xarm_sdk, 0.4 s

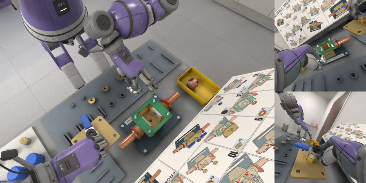R 519 -184 143, -7 46 -89, 25 87 43, 0, tips 16 45 121, 24 52 124, 5 41 119, -11 43 56. L 406 19 100, 7 1 -100, -98 -21 -7, 38, tips 15 -44 125, 23 -60 126, 4 -135 117, -16 -133 110. Base. Camera 655 -160 605, -37 30 -88, 66 75 -2
right.set_servo_cartesian([518.5, -184.2, 142.9, 154.1, -9.9, 169.0])
right.set_gripper_position(0)
right.move_thumb(16.0, 45.1, 120.9)
right.move_index(24.2, 51.6, 123.9)
right.move_middle(5.2, 41.4, 118.5)
right.move_ring(-10.9, 43.2, 55.9)
left.set_servo_cartesian([406.3, 19.0, 100.4, -176.1, -0.2, -78.1])
left.set_gripper_position(337)
left.move_thumb(14.7, -44.3, 125.0)
left.move_index(22.7, -60.1, 126.3)
left.move_middle(3.8, -134.6, 116.7)
left.move_ring(-16.4, -132.6, 109.9)
base.move(0.0, 0.0, 0.0)

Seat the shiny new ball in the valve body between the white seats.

right.set_servo_cartesian([518.1, -184.5, 145.8, 154.2, -10.3, 169.0])
right.move_thumb(17.0, 71.2, 107.9)
right.move_index(17.3, 29.7, 111.9)
right.move_middle(4.2, 33.8, 112.9)
right.move_ring(-10.8, 43.7, 56.5)
left.set_servo_cartesian([357.4, 25.1, 69.8, -172.0, 0.0, -73.1])
left.set_gripper_position(206)
left.move_thumb(17.0, -50.1, 123.3)
left.move_index(21.9, -54.9, 125.1)
left.move_middle(3.9, -133.9, 117.3)
base.move(0.1, 0.0, 0.0)
